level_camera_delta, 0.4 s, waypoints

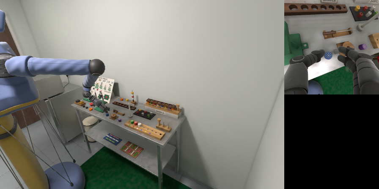R -434 781 1317, 54 83 15, 55 -21 -81, 39, tips 0 -31 177, 15 30 178, -15 30 178. Base. Camera 1702, -3 43 90, 100 8 0

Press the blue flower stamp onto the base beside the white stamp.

R500505501500499500501t500500500i500501500m500500500 B500500500
